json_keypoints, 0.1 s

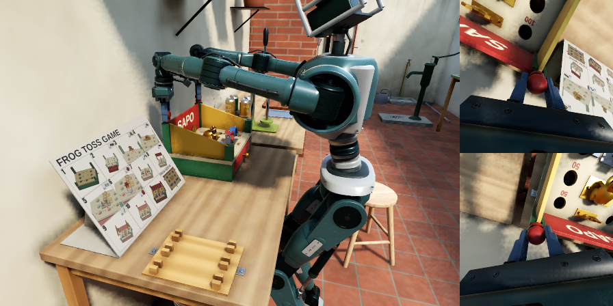R 637 -259 247, 0 0 -100, -55 83 0, 31. L 622 77 238, 3 1 -100, -31 95 1, 31. Base. Camera 44 1018 563, 29 -87 -40, -95 -32 1
{"right": {"points": [636.7, -259.0, 367.0, 651.4, -280.2, 247.0, 623.1, -237.3, 247.0]}, "left": {"points": [618.5, 75.2, 358.1, 613.6, 101.4, 238.3, 629.7, 52.5, 238.1]}, "base": [0.0, 0.0, 0.000]}

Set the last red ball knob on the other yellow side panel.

{"right": {"points": [636.5, -258.1, 369.8, 642.7, -266.0, 249.8, 631.7, -249.3, 249.8]}, "left": {"points": [615.9, 75.6, 357.2, 619.8, 86.7, 237.3, 617.8, 66.8, 237.1]}, "base": [-0.1, 0.0, 0.000]}
